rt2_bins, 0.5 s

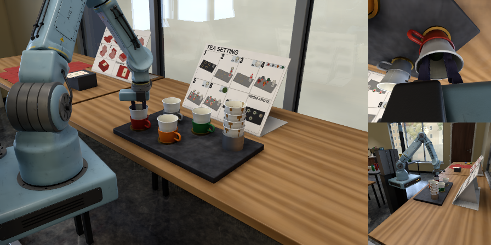R 437 209 60, 0 0 -100, -83 55 0, 25. Base. Camera -80 -750 505, 54 74 -41, 80 -59 -1

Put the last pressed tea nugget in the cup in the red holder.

0 128 128 134 128 128 128 170 128 128 128
